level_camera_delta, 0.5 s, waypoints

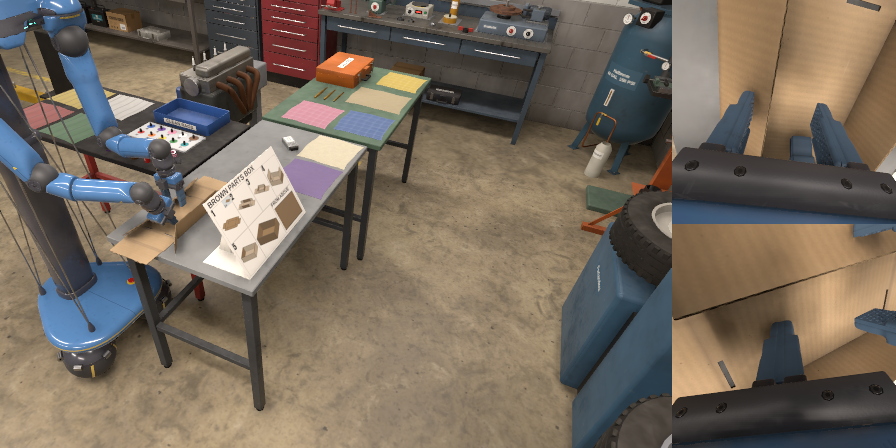R -554 1077 1314, 20 88 44, 32 -48 82, 0. L -566 1040 1397, 9 99 -4, 92 -10 -38, 60. Base. Camera 1093, 4 62 78, 100 -6 0

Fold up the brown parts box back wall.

R500507500500500501501 L504514498500499500499 B500500500
